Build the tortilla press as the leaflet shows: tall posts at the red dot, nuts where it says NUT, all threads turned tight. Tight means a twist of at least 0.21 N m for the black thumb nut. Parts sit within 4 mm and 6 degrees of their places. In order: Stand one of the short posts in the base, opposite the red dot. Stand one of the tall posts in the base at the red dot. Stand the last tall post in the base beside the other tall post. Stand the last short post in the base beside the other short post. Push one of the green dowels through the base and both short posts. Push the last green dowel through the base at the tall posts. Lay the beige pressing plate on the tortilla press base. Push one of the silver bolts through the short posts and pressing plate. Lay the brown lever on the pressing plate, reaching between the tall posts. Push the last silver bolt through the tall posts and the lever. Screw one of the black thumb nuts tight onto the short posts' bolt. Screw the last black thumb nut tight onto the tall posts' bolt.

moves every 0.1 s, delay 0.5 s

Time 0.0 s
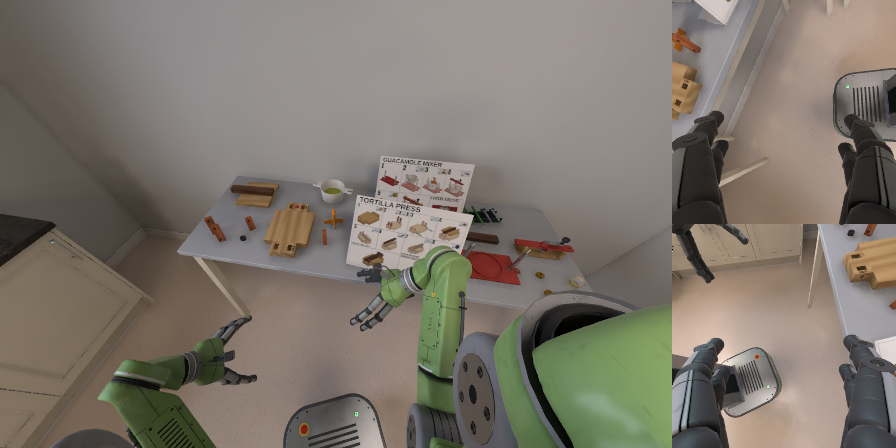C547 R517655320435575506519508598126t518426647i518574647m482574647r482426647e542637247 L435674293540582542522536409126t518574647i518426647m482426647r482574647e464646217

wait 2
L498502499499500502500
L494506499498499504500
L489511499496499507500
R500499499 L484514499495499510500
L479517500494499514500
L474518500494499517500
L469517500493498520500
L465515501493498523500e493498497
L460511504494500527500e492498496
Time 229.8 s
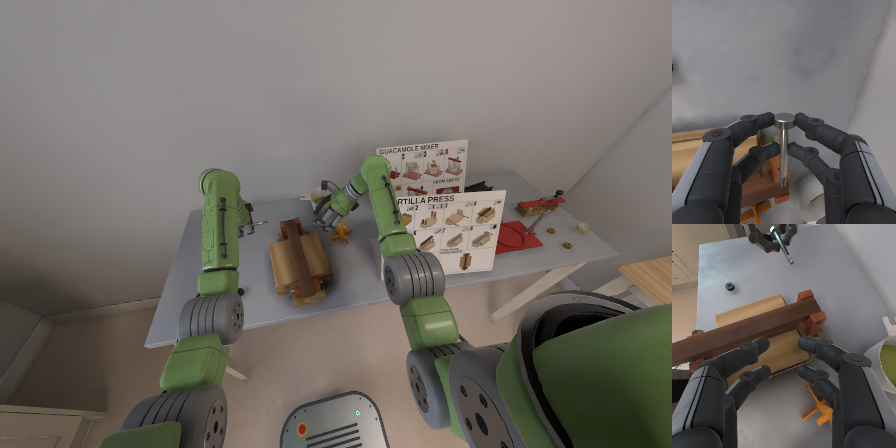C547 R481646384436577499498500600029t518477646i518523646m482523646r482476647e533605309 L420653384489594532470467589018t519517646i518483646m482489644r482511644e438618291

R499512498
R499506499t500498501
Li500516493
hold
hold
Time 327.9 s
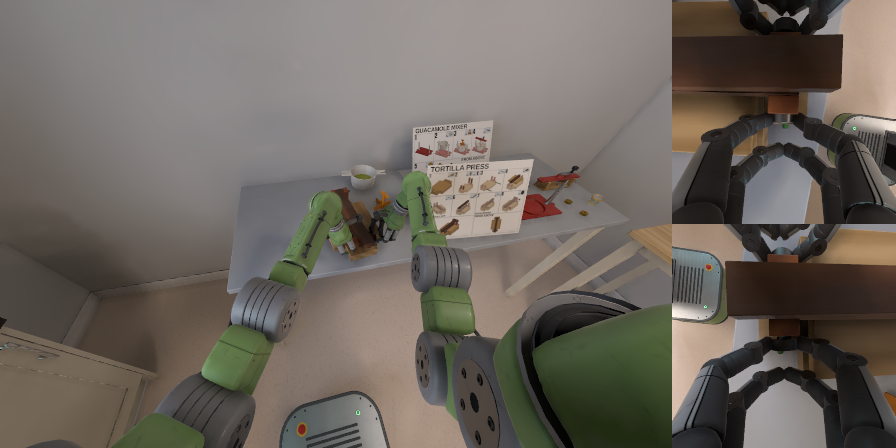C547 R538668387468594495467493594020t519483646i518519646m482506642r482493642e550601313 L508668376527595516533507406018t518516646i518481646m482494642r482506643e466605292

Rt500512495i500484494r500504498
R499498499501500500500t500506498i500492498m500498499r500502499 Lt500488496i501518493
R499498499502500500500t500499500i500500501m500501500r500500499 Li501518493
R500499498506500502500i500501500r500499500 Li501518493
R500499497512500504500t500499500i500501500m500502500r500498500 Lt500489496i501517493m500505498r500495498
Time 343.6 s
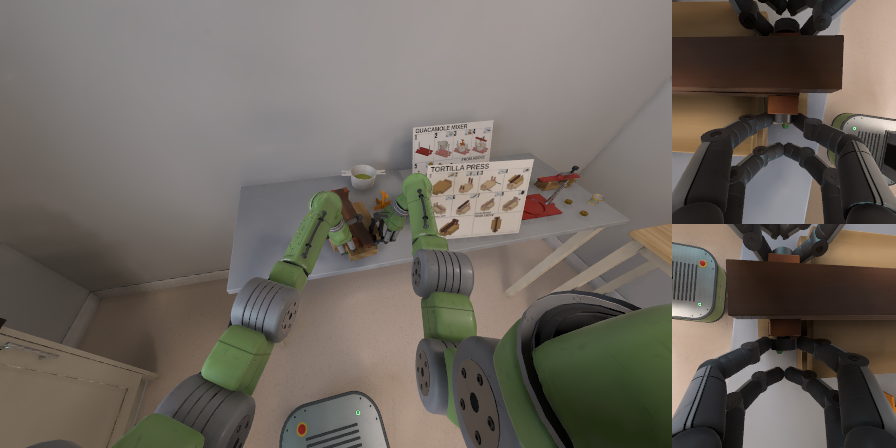C547 R538668387465593507467481593025t519480646i518521646m482508642r482492642e550602308 L508668376527595516533507406018t518516646i518481646m482494643r482506643e466605292

R501501498518500506500 Li502518493r500494497
R500501500508501503500 Li502518493
Li502518493
Rm500501500 Li502518493
Rm500499500r500501500 Li502518493
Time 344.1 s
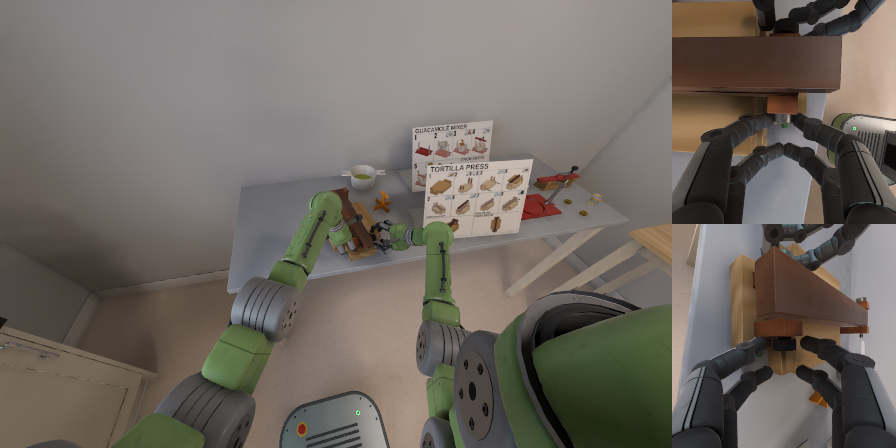C547 R538667387447562558478424561035t519474647i518526646m482522645r482478645e550622278 L507668376527595516533507406018t518516646i518481646m482494643r482506643e466605293

R499498498499500500500t500504500i500495500m500495500r500505500 Li502518493
R499498498498500500500 Li502518493
R499498499494499498500t500504500m500495500r500505500 Li502518493
R499498500488499496500t500504500i500495500m500495500r500505500 Li502518493
R498498501477500492500t500504500i500495500 Li502518493
R497498502466500488500t500504499i500493498m500493498r500507498 Li502518493
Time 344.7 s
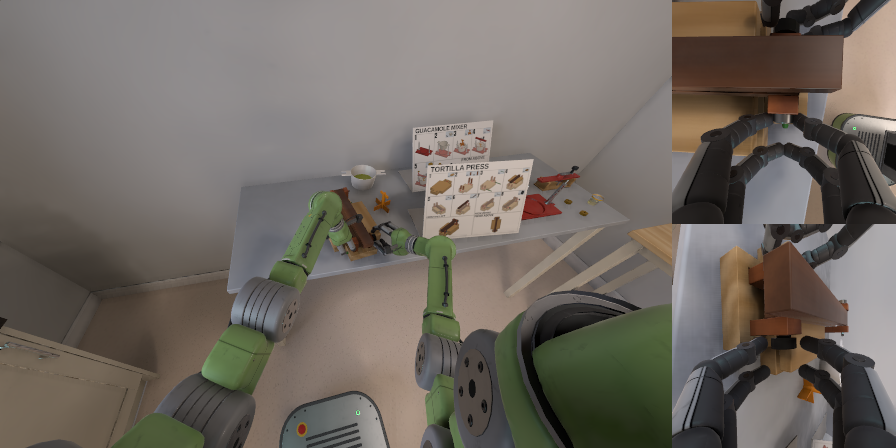C547 R538668387445553565482417552034t519475646i518525646m482525647r482476647e549626273 L507668376527595516533507406018t518516646i518481646m482494642r482506643e466605292

R498497502461500486500t500517493i500474488m500475488r500525488 Li502518493
R499497501463500487500t500529485i500459476m500461476r500538476 Li502518493
R499497501466500488500t500527486i500463479m500470481r500530481 Li502518493
R499497501472500490500t500525488i500466483m500478487r500522488 Li502518493
R499497500478500491500t500522490i500469485m500481490r500519490 Li502518493
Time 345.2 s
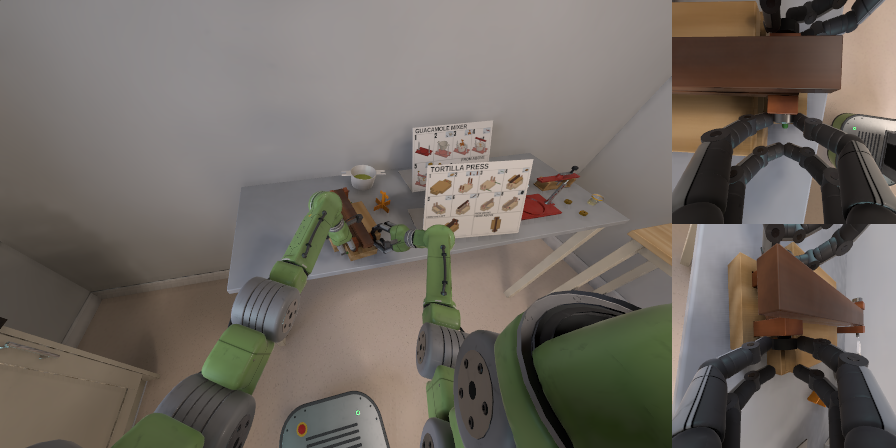C547 R538668387448567553477429567023t519481646i518520647m482517647r482482647e550622279 L507668376527595516533507406018t518516646i518481646m482494642r482506643e466605292

R499496499487500495500t500521491i500471487m500483491r500517492 Li502518493
Rt500519492i500472488m500485492r500515492 Li502518493
Rt500518493i500474489m500486493r500514493 Li502518493
Rt499516493i500476490m500488494r500512494 Li502518492
Rt499515494i500477491m500490495r500510495 Li502518492
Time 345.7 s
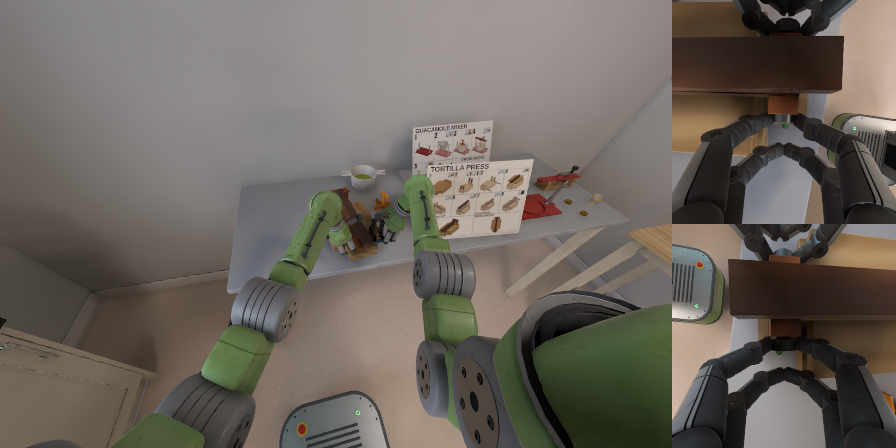C547 R538668387466594500468488594019t519483646i518518645m482505641r482495641e550601309 L508668376527595516533507406018t518516646i518481646m482494642r482506643e466605292

Rt500514495i500479492m500491496r500508496 Li502518493
R500499499t500513495i500481493m500493497r500507497 Li502518493r500493497
Rt500512495i500482493r500506497 Lt500487495i502519493m500507497
R500498499t500511496i500483494m500495498r500505498 Li502519493
Ri500485495m500496498r500504498 Li502519493
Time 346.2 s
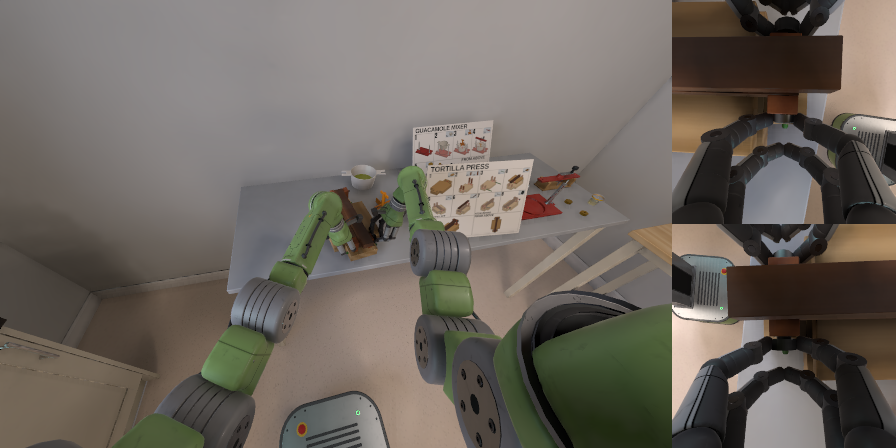C547 R538667386470595489467500595020t519483646i518519646m482505642r482495642e549597316 L508668376527595516533507406018t518516646i518481646m482494642r482506643e466605292

Rt500510496 Li502519493
Ri500486496m500497499r500503499 Lt500488495i502518493m500506497
Rt500505498i500492497m500498499r500502499 Li502518493r500494497
R500499498501500500500t500501500i500499500m500499500r500501500 Li502517493
R500499498505500501500t500499500i500501500m500501500r500499500 Li502518493
R500499498511500503500t500499500i500501500m500501500r500498500 Li502518493
R500499497519500506500t500498500i500502500m500502500r500498500 Li502518493
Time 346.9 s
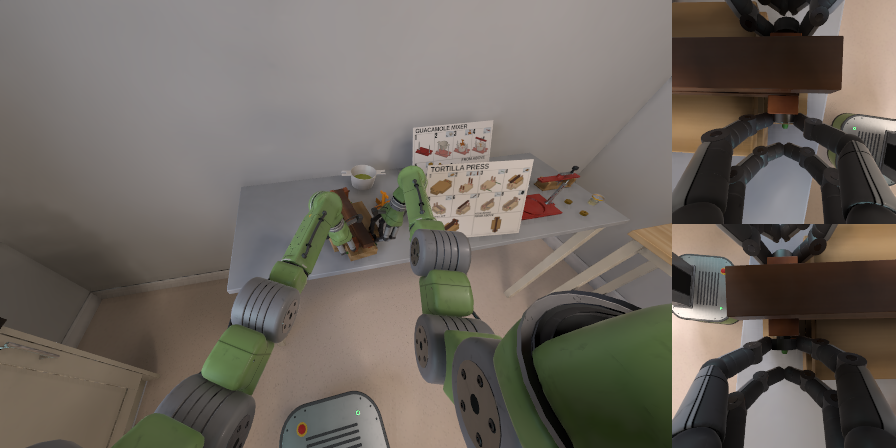C547 R538667387470595489467500594021t519482646i518519646m482506643r482494643e550597317 L508668376527595516533507406018t518516646i518482646m482494643r482506643e466605292

R500500495527500510500t500497500m500503500r500497500 Li502518493
R500500495532500512500t500494500i500506500m500512502r500489502 Li502518493
R500500495537500513500t500496500m500514503r500487503 Li502518493
R500501496540500514500m500513503r500488503 Li502518493
R500502496536500512500i500500499r500492502 Li502518493
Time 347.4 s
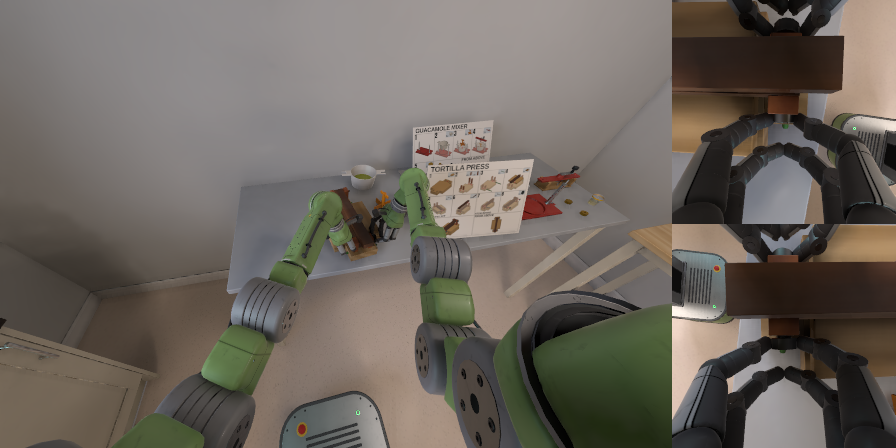C547 R538667387468595497467492594024t519480647i518521647m482507643r482492643e550600312 L508668376527595516533507406018t518516646i518482646m482494642r482506643e466605291

R501501497527500509500i500499500m500505501r500495501 Li502518493
R501501499516501506500 Li502518493
Li502518493
R499500499 Li502518493
Li502518493
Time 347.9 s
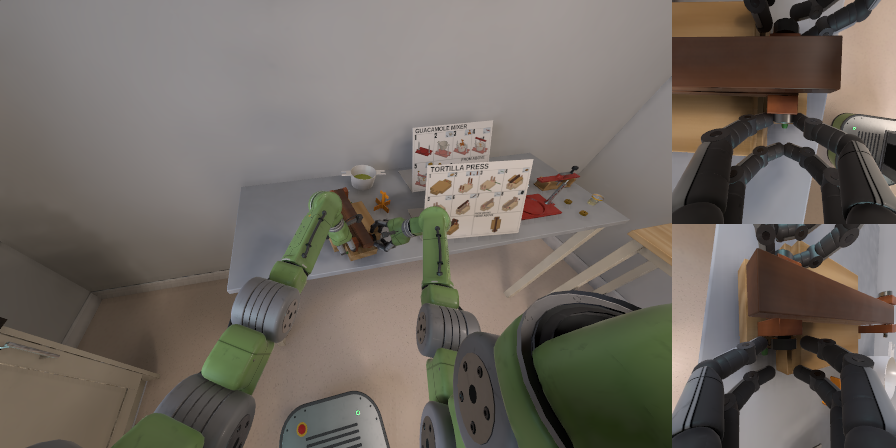C547 R538667387450573547475436572035t519475647i518526647m482520646r482480646e550619282 L507668376527595516533507406018t518516646i518482646m482494642r482506643e466605292

Li502518493
Li502518493
Rt500505500i500495500m500495500r500504500 Li502518493
R499499499499499499500r500505500 Li502518493
R498499500496499498500t500505500i500494500m500495500 Li502518493
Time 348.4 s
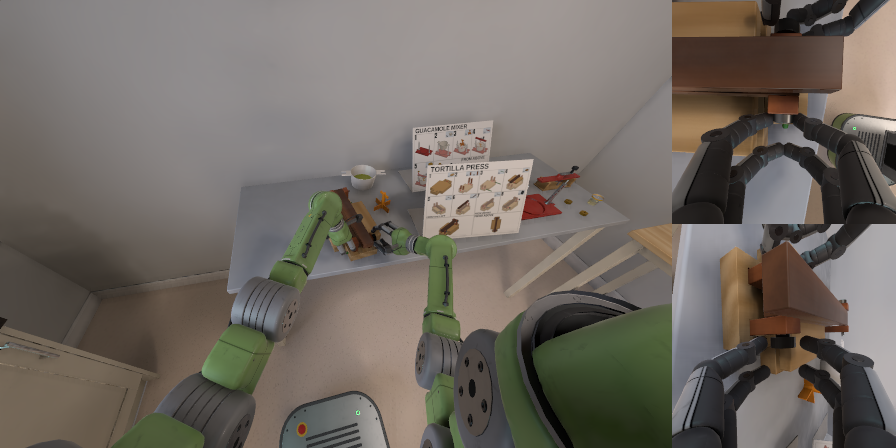C547 R538667387445553564482417553034t519475647i518525647m482525647r482476646e549626273 L507668376527595516533507406018t518516646i518482646m482494642r482506643e466605292

R498498500490500496500t500505500i500494500m500495500r500505500 Li502518493
R498498500481500494500t500503499i500496499m500496499r500504499 Li502518493
R498497501469500490500t500515494i500479491m500479491r500520492 Lt500488496i502518493
R498497502461500486500t500526486i500463479m500465480r500534480 Li502518493
R498497502462500486500t500527486i500462478m500467480r500533480 Li502518493
R498497502465500487500t500526487i500464481m500479488r500522488 Lt500489496i502516494m500504498r500495498
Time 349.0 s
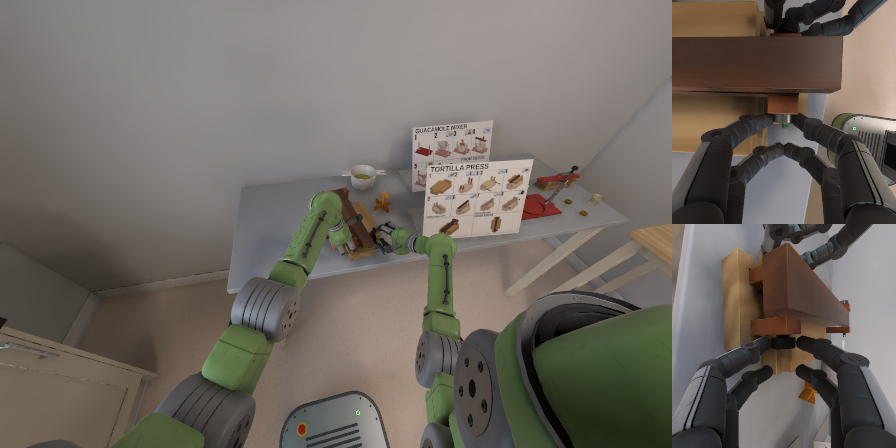C547 R538667387445555562480419555025t519479647i518521647m482520647r482479646e550626274 L507668376527595516533507406018t518516646i518482646m482494642r482506643e466605292

R499497501470500489500t500523490i500467484m500482491r500519491 Lt500490496i502515494m500503499r500497499
R499497501476500491500m500483491r500518491 Lt500491496i501514495m500502499
R499497500485500494500t500521490i500469485m500484491r500516491 Li501513495r500498499
Rt500520492i500471487m500485493r500514493 Lt500491497i501513495m500502499
Rt500518492i500474488m500488494r500512494 Lt500490496i501515494m500504498r500496498
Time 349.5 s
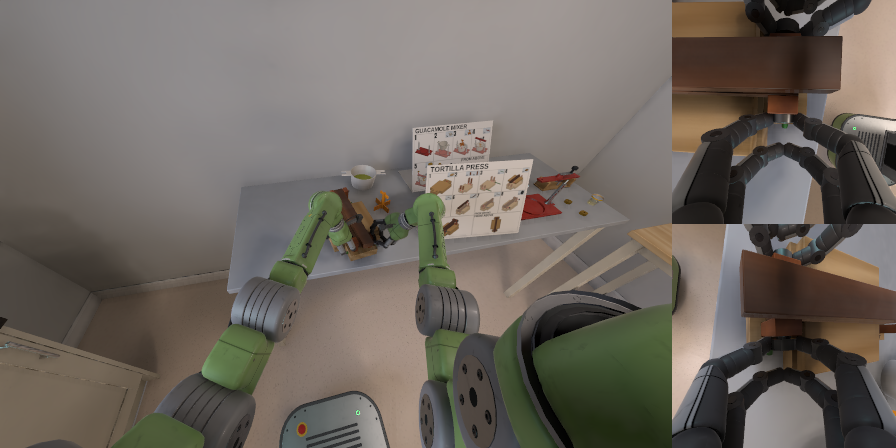C547 R538668387458588523470462587019t519483646i518518646m482504640r482494641e551610296 L507668376527595516533507406018t518516647i518482646m482494642r482506643e466605292

Rt500517493i500475490m500490495r500510495 Lt500487496i501518493m500507497r500493497
Rt500516494i500478491m500491496r500508496 Li501518493
Rt500515495i500479492m500492497r500507497 Lt500488495i501518493
Rt500514495i500480492m500493497r500507497 Lt500490496i501516494m500504498r500496498
Rt500513496i500482494m500494498r500506498 Lt500492497i501512496m500501500r500499500
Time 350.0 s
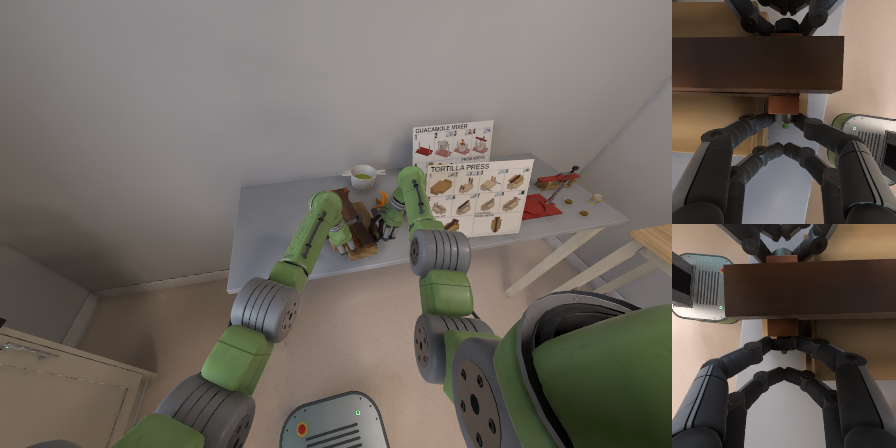C547 R538668386470595489467500594020t519483646i518518646m482505641r482495642e549596316 L508668376527595516533507406019t518516647i518482646m482493643r482507643e466605291

Rt500506498i500492498m500497499r500503499 Li501512496m500501500
R500498498501500500500t500500499i500500501m500500499r500500499 Lt500492497i501511496m500501500
R500499498506500502500t500499500i500501500m500501500r500499500 Li501511496m500501500r500499500
R500499497513500505500t500498499i500501499m500502499r500499499 Lt500493497i501511496m500500499r500500499
R500500496522500508500t500498500i500502499m500502500r500498500 Li501510497m500499500
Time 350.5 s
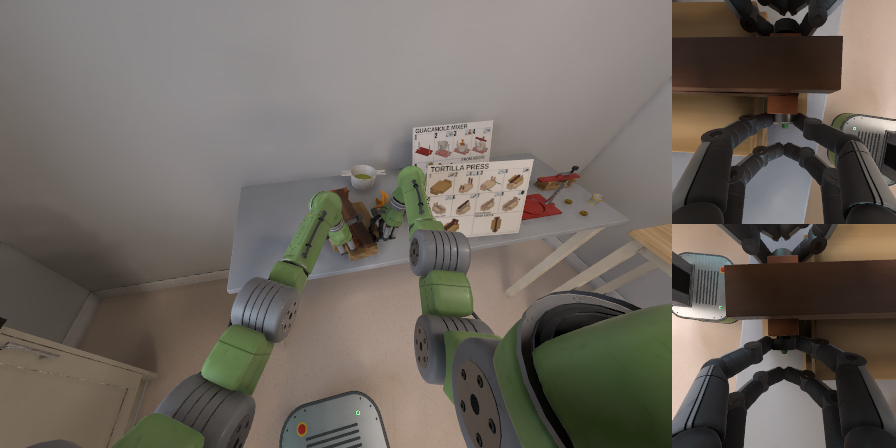C547 R538668387470595490467500594020t519482647i518518646m482505642r482494642e549597316 L508668376527595516533507406019t518516647i518482646m482494643r482506643e466605292

R500500496529500510500t500496500i500503499m500504500r500496500 Li501510496m500500499
R500500495534500512500t500494500i500506500m500512503r500488503 Lt500490496i501513495m500504498r500496498
R500501495538500514500t500497500m500514503r500487503 Lt500486494i501519492m500510496r500491496
R500501496540500514500i500503500m500512503r500488503 Lt500484494i501522491m500512495r500488495
R501501497534501511500i500500501m500508502 Lt500483493i501523490m500512494
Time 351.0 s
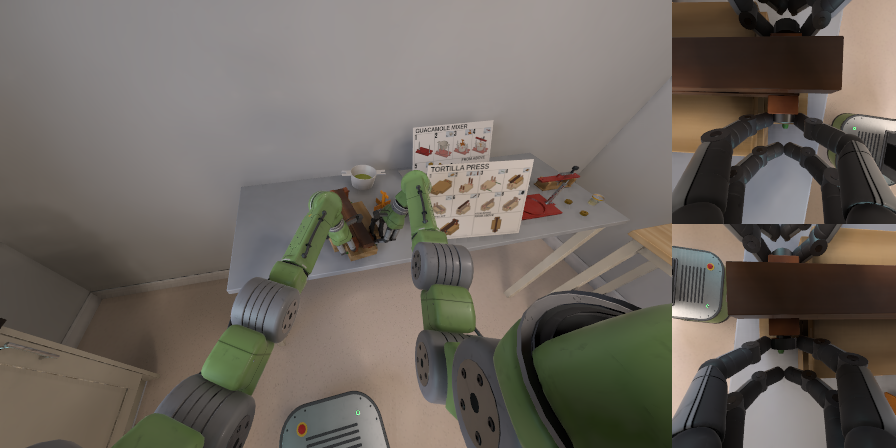C547 R538668387464593507468481593025t519479646i518521646m482508642r482492642e550604305 L508668376527595516533506406019t518517647i518482646m482493643r482507643e466605291

R501501498524501508500i500499500r500496501 Lt500484494i501522491m500511495
R500500499513500504500 Lt500486494i501521492m500509496r500491496
Rr500498501 Lt500487495i501519493m500507497r500493497
Rm500501500 Lt500488495i501517493m500506497r500494497
Lt500489496i501516494m500504498r500495498
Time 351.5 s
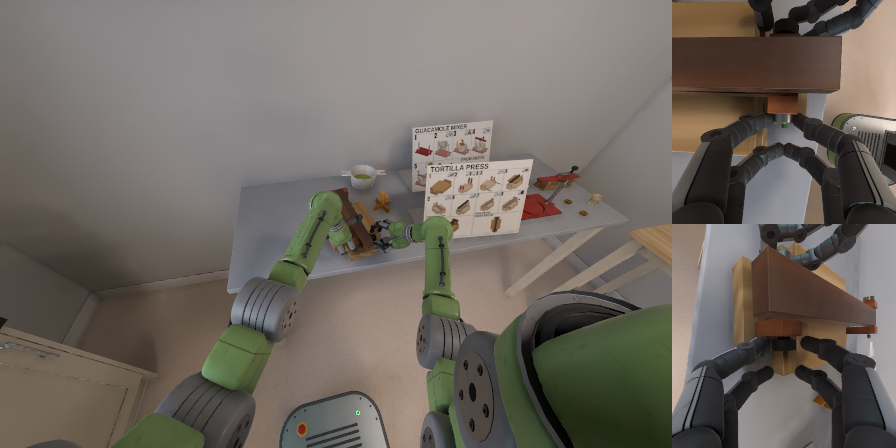C547 R538667387448566554477428565035t519475646i518526646m482521645r482479645e550620281 L507668376527595516533507406018t518516647i518482646m482494642r482506642e466605292

Rt500503500i500497500m500497500r500503500 Lt500490496i501515495m500503499r500497499
R499499498499501501500t500505500i500496500m500496500r500505500 Li501514495
R499500499496501500500i500496500r500505500 Li501514495m500503499
R499499500491500497500t500505500i500496500m500496500r500505500 Lt500491497i501513496m500503499r500498499
R499498500483500494500t500504500i500496500m500496500r500505500 Li501513496m500502499
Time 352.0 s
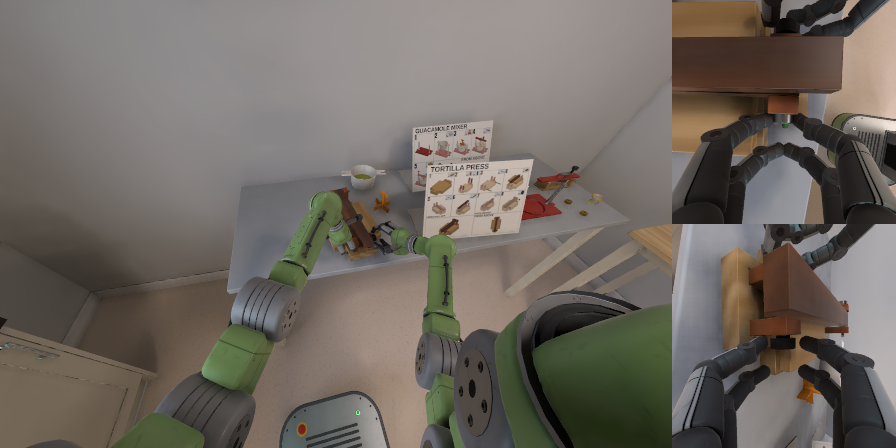C547 R538667387445553564481417553034t519475647i518525646m482524646r482475647e549626273 L507668376527595516533507406018t518516647i518482646m482494643r482506643e466605292

R498498501471500490500t499500500i500496500m500496500 Li501513496
R498497502462500487500t500509497i500487496m500488496r500513495 Lt500492497i501512496m500501499r500499499
R498497502461500486500t500523489i500467484m500470485r500531483 Li501512496
R498498501464500487500t500533482i500457473m500461474r500540473 Lt500493497i501511496m500500499r500501500
R499497501469500489500t500526487i500465481m500477486r500523486 Li501512496m500501500r500499500
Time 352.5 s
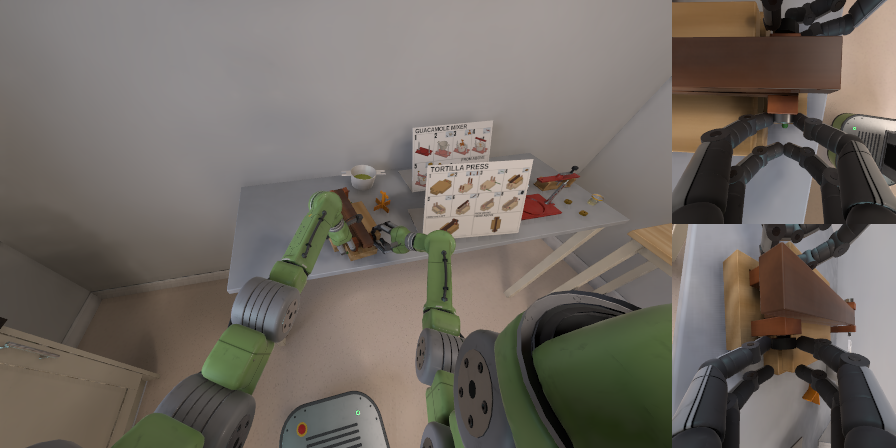C547 R538668387446560559480423560024t519481647i518521646m482520646r482481647e550625275 L507668376527595516533507406019t518516647i518481646m482493643r482506643e466605292

R499497501475500491500t500523490i500468485m500482491r500518491 Lt500492497i501513495m500502499r500498499
R499496500484500493500t500520491i500471487m500485493r500514493 Lt500488495i501518493m500507497r500493497
R499497499493500496500t500518493i500473489m500487495r500512495 Lt500487495i501519492m500508496r500492496
Rt500517493i500476490m500490495r500510495 Li501519493
Rt500515495i500478492m500492497r500508497e501517502 Li501519492m500507497r500493497
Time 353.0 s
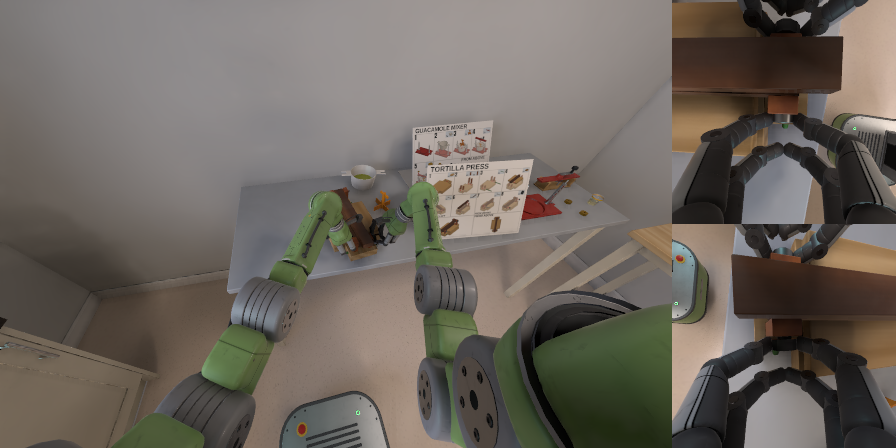C547 R538668387463593509469478593019t519483646i518519646m482506641r482496641e550607301 L507668376527595516533507406019t518516647i518481646m482493643r482507643e466605292

R500498499t500513495i500481493m500495498r500505498
Rt500511496i500484494m500497499r500503499
Rt500509497i500487496m500499500r500501500e501518502
Rt500505499i500493498m500499500r500501500 Lt500488495i501518493m500506497r500494497
R499498498501500501500t500501500i500499500m500499500r500501500
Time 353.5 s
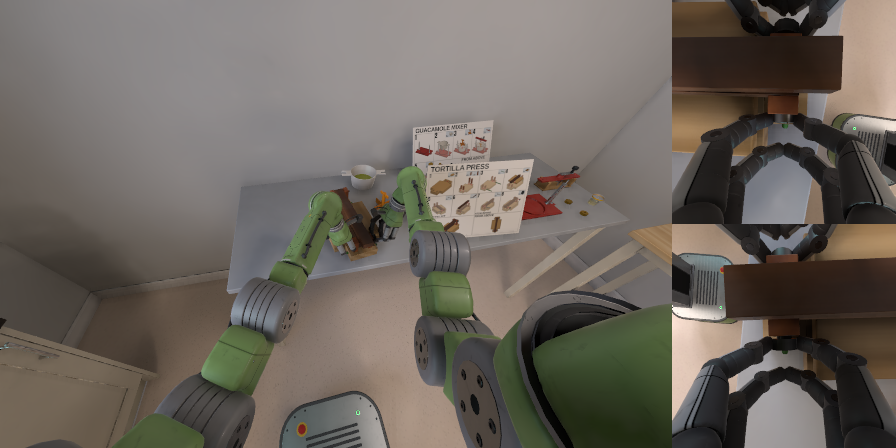C547 R538668386471595490468500595020t519483646i518519646m482506642r482495642e549597316 L508668376527595516533507406018t518516646i518481646m482494642r482506642e466605292

R499499498505500502500t500499500i500501500m500500499r500500499
R500499498512500504500t500499499i500501499m500501499r500499499
R500500497520500507500t500498499i500502499m500502499r500498499
R500500495527500510500t500498500i500503500m500503500r500497500
R500500495532500511500t500493500i500507500m500511502r500487502
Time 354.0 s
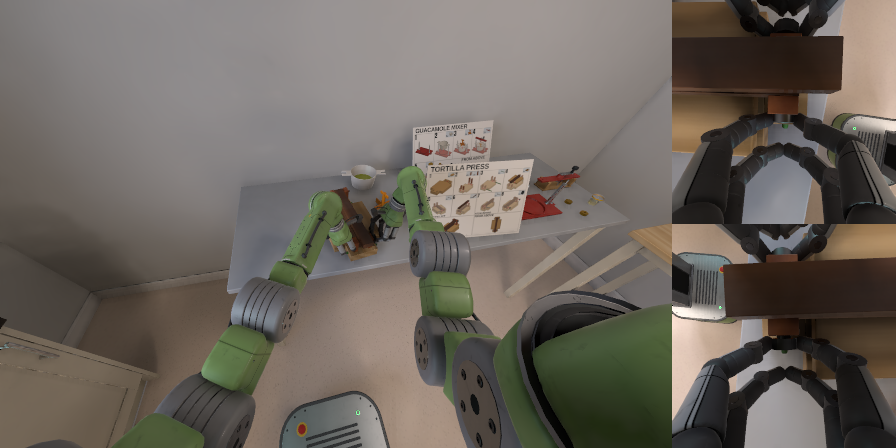C547 R538668387471595490468500595022t519482647i518520647m482508644r482494643e549597316 L508668376527595516533507406018t518516647i518482646m482494642r482506642e466605292

R500501495537500513500t500495500i500505500m500513503r500485503
R500502496541500514500t500497500i500503500m500512503r500487503
R501501496536501512500i500499500m500508502r500492502
R501501497526501509500r500495502
R501501499514500505500r500497501
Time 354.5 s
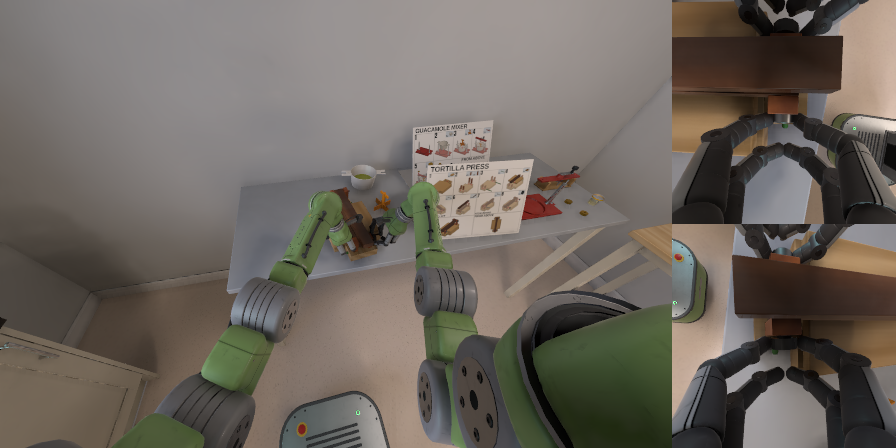C547 R538668387460589521470466589028t519479647i518523646m482510643r482492642e550607300 L507668376527595516533507406018t518516646i518482646m482494642r482506642e466605292

R500501499
hold
Re499524498
hold
hold
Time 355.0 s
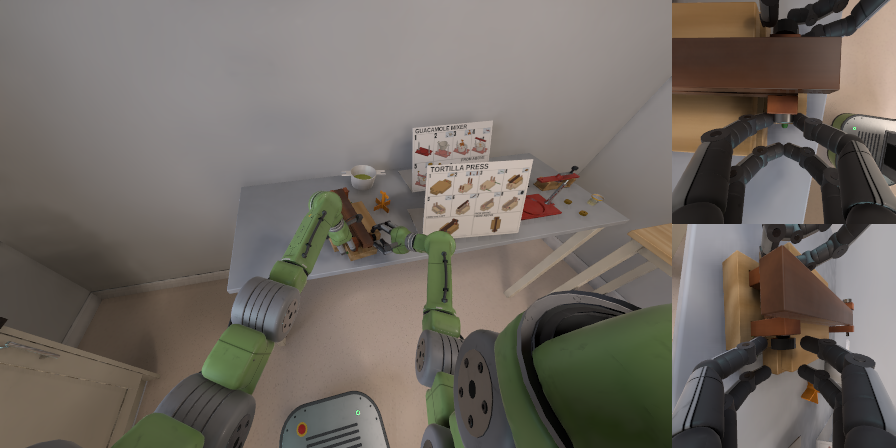C547 R538667387445555563481419555035t519475647i518525646m482524646r482476646e549625275 L507668376527595516533507406018t518516647i518482646m482494642r482506642e466605293

R499499499t500503500i500499500m500499500r500502500
R498499500498500499500t500506500i500496500m500496500r500505500
R497498500492500497500
R498497501484500495500t500506500i500496500m500496500r500505500
R498498501473499491500t500501500i500496500m500496500r500505500
R498497502463499487500i500496500m500496500
R498496502461500486500t500507498i500492498m500493498r500507498
